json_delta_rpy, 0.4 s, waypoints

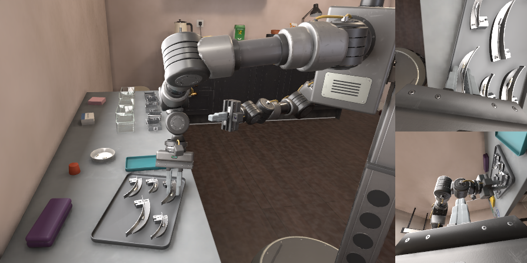R 423 246 182, 25 96 13, -7 16 -99, 0. L 410 482 19, -19 34 -92, 87 49 0, 17. Camera -44 1054 553, 50 -76 -41, -83 -56 3

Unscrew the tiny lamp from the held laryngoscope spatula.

{"right": {"position": {"x": 0.4, "y": 0.2, "z": -0.1}}, "left": {"position": {"x": 6.3, "y": -21.2, "z": 60.8}, "rotation": {"roll": -0.2, "pitch": 0.2, "yaw": 5.6}, "grip": 0.00}}
